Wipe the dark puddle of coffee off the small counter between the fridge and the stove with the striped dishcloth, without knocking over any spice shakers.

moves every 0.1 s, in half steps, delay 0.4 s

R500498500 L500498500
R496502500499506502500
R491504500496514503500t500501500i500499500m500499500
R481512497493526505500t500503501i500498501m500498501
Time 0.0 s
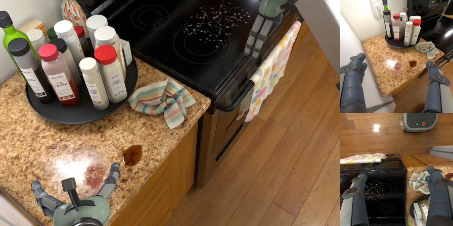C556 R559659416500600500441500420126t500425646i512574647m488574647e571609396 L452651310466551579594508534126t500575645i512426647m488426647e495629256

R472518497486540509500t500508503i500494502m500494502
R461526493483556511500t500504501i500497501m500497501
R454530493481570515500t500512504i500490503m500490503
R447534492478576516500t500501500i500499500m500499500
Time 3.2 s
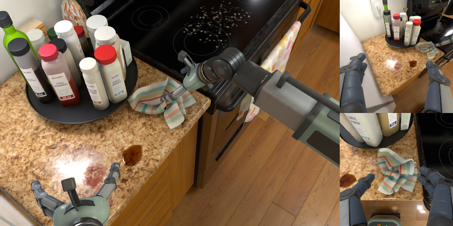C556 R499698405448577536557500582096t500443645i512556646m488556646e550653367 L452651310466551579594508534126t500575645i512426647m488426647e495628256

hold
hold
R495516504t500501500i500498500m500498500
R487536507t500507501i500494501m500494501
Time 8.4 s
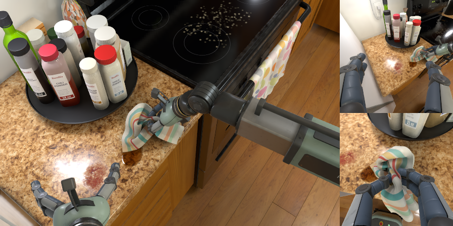C556 R482709381444579526541500591005t500489643i512510645m488511645e538660353 L452651310466551579594508534126t500575645i512426647m488426647e495628256

R483546455500490500500
R478534452499490502500
R470520450499490502500
R465508447500488500500
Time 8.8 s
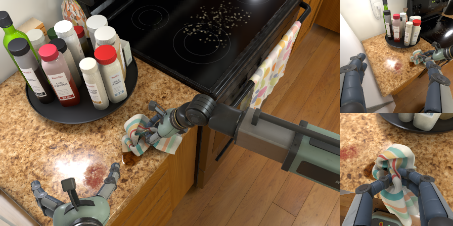C556 R479716374443579523538500593004t500489643i512510645m488510645e537666349 L452651310466551579594508534126t500575645i512426647m488426647e495628256

R461504445500488500500
R461504445500488500500
R459502446499488502500
R457502452499488502500
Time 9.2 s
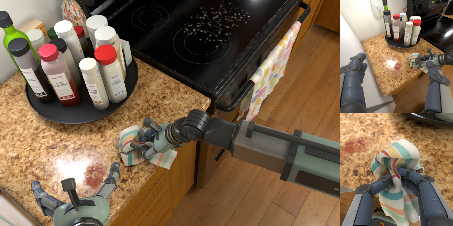C556 R475721366441578520532500595004t500489643i512510645m488510645e534671344 L452651310466551579594508534126t500575645i512426647m488426647e495628256

R455502462499490502500m500478489
R456502490
R461502518
R485502540500504500500
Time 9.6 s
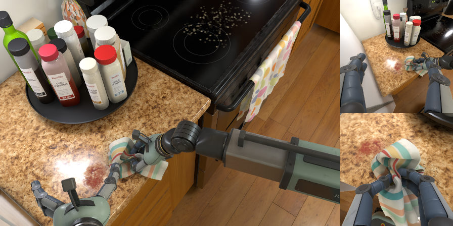C556 R467722355439578516525500597004t500489643i512510645m488510645e527672337 L452651310466551579594508534126t500575645i512426647m488426647e495628256

R511502551500508500500
R531502557500512500500
R539502559500512500500
R541502558500512500500
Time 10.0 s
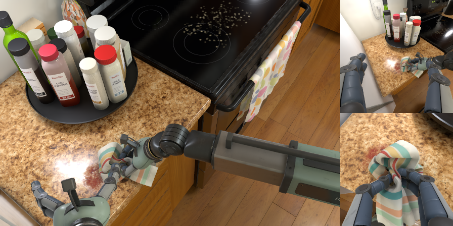C556 R460722354439578514523500597004t500489643i512510645m488510645e522672337 L452651310466551579594508534126t500575645i512426647m488426647e495628256

R541500558498510499500
R541490558499510497500
R539478559
R536458560500504500500
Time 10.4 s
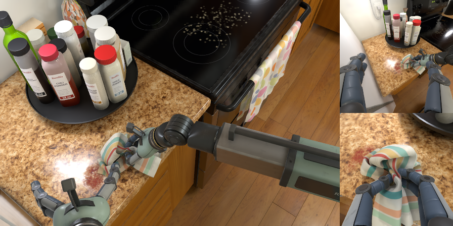C556 R466722365440577519530500595004t500489643i512510645m488510645e526672344 L452651310466551579594508534126t500575645i512426647m488426647e495628256

R531442562
R533440565500504500500
R534446573500508500500
R541462585500516500500
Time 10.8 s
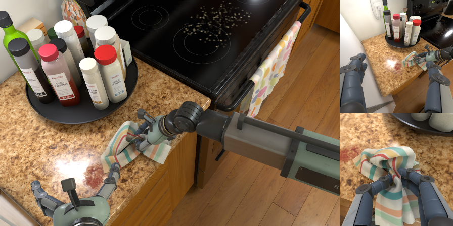C556 R472720374441578521534500594004t500489643i512510645m488510645e530670349 L452651310467551579594508534126t500575645i512426647m488426647e495628256

R546474597502524501500
R549484603502528501500
R548488601502526501500
R541492585500522500500i500478489m500477488
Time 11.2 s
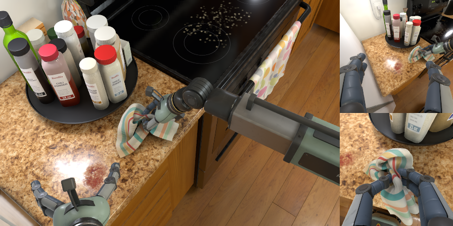C556 R478710386442578523537500593004t500489643i512510645m488510645e534663358 L452651310466551579594508534126t500575645i512426647m488426647e495628256

R530494563500518500500
R517496536
hold
hold
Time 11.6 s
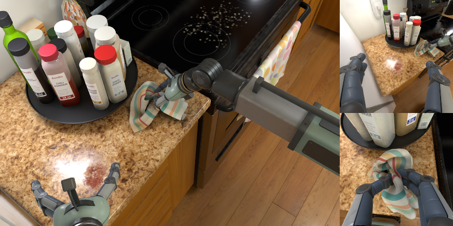C556 R486707405446578532551500586004t500489642i512510645m488511645e539660368 L452651310466551579594508534126t500575645i512426647m488426647e495628256

hold
hold
hold
R501516498
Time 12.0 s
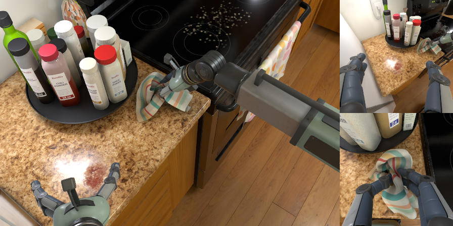C556 R489707411448578535556500583004t500489642i512510645m488511645e541659374 L452651310466551579594508534126t500575645i512426647m488426647e495628256

R501534498
R500548500
R500554500
R502550501
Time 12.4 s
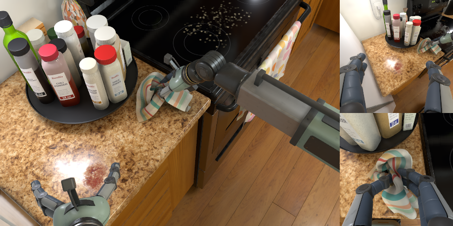C556 R489707411448578535556500583004t500489642i512510645m488511645e541660373 L452651310466551579594508534126t500575645i512426647m488426647e495628256

R502544501
R502528501
hold
hold
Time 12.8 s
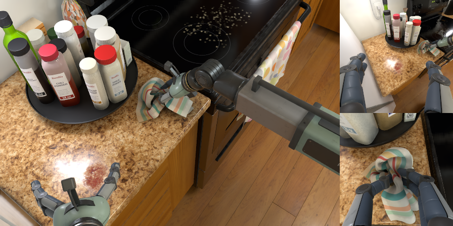C556 R489717411448578535556500583004t500489642i512510645m488511645e541668373 L452651310466551579594508534126t500575645i512426647m488426647e495628256

hold
hold
hold
hold
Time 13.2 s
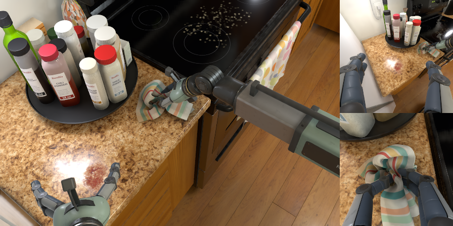C556 R490720411448577535556500583004t500489642i512510645m488511645e541671374 L452651310466551579594508534126t500575645i512426647m488426647e495628256

Rt500521488i500482491m500481491
Rt500503498i500500498m500499498
Rt500479503i500521501m500520501
Rt500471503i500529501m500527501
